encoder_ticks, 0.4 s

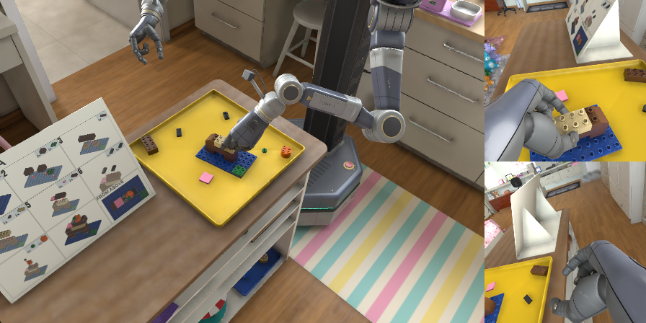R joints 83 103 -117 93 6 25 150, 519 -332 165, 21 79 -57, 97 -25 0, 23, tips 15 20 125, 15 73 125, 7 44 74, -10 41 66, -22 39 59. L joints 36 45 -72 100 24 -67 73, 549 26 71, 12 -50 -86, -98 -22 -1, 14, tips 16 -28 124, 15 -68 125, 6 -44 63, -10 -42 56, -22 -42 51. Torso joints 430. Base. Camera 1109 572 916, -49 -42 -77, -68 73 3
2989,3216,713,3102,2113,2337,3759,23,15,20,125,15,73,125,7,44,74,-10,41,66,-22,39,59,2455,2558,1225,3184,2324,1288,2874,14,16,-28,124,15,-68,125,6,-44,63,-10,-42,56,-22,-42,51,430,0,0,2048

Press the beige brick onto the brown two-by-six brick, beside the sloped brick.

2986,3216,713,3100,2114,2337,3760,23,15,20,125,15,73,125,6,44,73,-10,41,66,-21,39,59,2457,2545,1217,3170,2315,1302,2870,0,18,-56,114,20,-40,115,6,-45,63,-11,-42,56,-22,-42,50,430,0,0,2048
